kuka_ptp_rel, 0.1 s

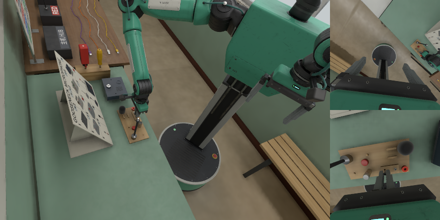R joints 50 70 -100 113 -127 54 87, 369 -385 51, 1 0 -100, -52 -86 0, 8. L joints 108 28 -83 118 112 -96 92, 421 52 536, 0 0 -100, 0 -100 0, 110. Torso joints 784. Base. Camera 919 -108 866, -63 -16 -76, -51 83 25

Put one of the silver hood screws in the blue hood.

R: PTP_REL {A1 0.74, A2 3.40, A3 0.75, A4 1.84, A5 1.83, A6 0.27, A7 -2.03}
R: GRIP(0.0)
